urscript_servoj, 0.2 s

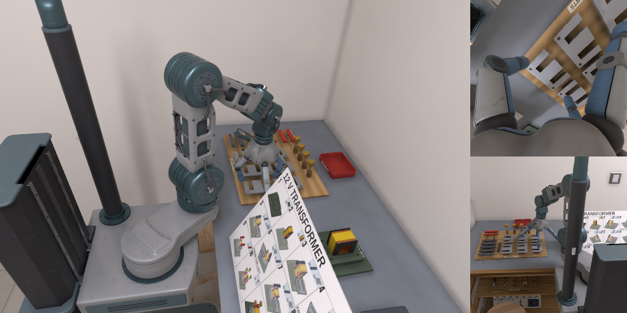R joints -40 10 -6 137 -7 46 34, 398 269 85, 0 10 -99, 100 2 1, 100, tips 0 -59 158, 124 0 138, 0 60 157, -124 0 138. Torso joints 578. Base. Camera 183 -508 764, 13 79 -60, 99 -15 2
servoj([-0.7061, 0.1755, -0.0999, 2.3824, -0.1250, 0.8002, 0.6012])
rq_move(95)
set_thumb([0.000, -0.059, 0.158])
set_index([0.124, 0.000, 0.138])
set_middle([0.000, 0.060, 0.157])
set_ring([-0.124, 0.000, 0.138])
set_torso([0.578])
set_base([0.000, 0.000, 0.0000])

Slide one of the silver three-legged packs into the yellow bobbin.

servoj([-0.7085, 0.1736, -0.0840, 2.3963, -0.1251, 0.7675, 0.6003])
set_thumb([0.000, -0.060, 0.158])
set_ring([-0.124, 0.000, 0.139])
set_base([0.000, 0.000, -0.0001])
